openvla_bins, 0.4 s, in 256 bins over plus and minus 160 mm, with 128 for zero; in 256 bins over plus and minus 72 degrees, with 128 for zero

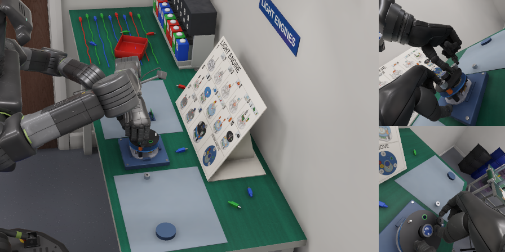R -148 42 1845, -7 79 61, 33 59 -73, 11, tips 15 28 124, 15 65 126, 6 43 73, -10 40 66, -21 39 59. L -171 11 1922, 38 87 30, -74 10 67, 29, tips 15 -16 124, 15 -77 125, 6 -44 74, -10 -40 66, -21 -39 60. Base. Camera 1246, 8 -79 -60

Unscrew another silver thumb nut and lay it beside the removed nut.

127 127 128 128 128 128 0 128 134 127 129 120 126 128 128 127 128 128 128 128 128 127 128 128 128 128 128 128 71 128 128 128 128 128 128 128 128 128 128 128 128 128 128 128 128 128 128
